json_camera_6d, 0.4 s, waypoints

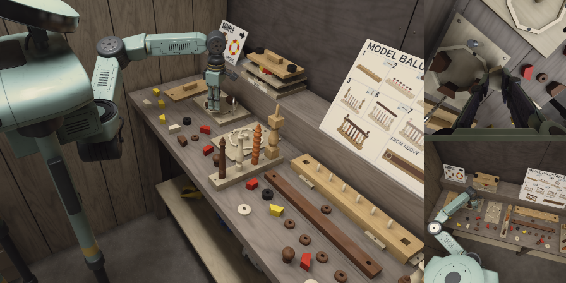R 14 -151 1312, 0 80 60, -36 56 -75, 23. Base. Camera 763, 0 -79 -61
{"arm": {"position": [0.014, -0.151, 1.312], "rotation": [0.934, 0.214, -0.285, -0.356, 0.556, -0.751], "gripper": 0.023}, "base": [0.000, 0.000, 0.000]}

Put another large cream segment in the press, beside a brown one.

{"arm": {"position": [0.023, -0.172, 1.340], "rotation": [0.969, 0.144, -0.203, -0.248, 0.584, -0.772], "gripper": 0.000}, "base": [0.000, 0.000, 0.000]}
